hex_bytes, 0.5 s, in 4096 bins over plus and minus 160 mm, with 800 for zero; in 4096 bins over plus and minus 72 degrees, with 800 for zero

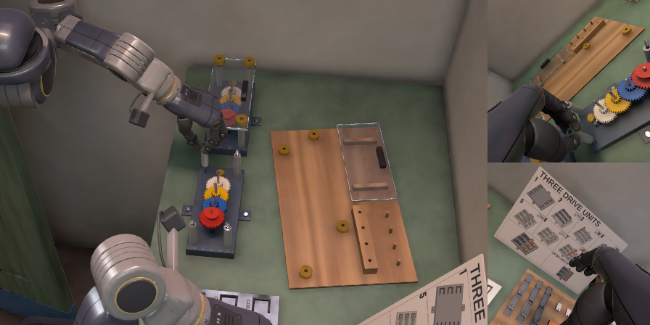R 3 861 395, 0 100 0, 100 0 -9, 96, tips 15 -12 123, 21 106 124, 4 106 125, -13 107 122, -28 104 102. L -65 1060 923, 4 100 3, -100 4 8, 3, tips 15 -37 124, 24 -53 125, 6 -58 125, -10 -43 56, -22 -42 51. Base. Camera 1166, 1 77 64, 100 -1 0

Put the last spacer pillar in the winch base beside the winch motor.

800800800800800800000800800800800800800800800800800800800800800800807805918800800800FBA7ED8968338157C381080979082F800800800800800800800800800
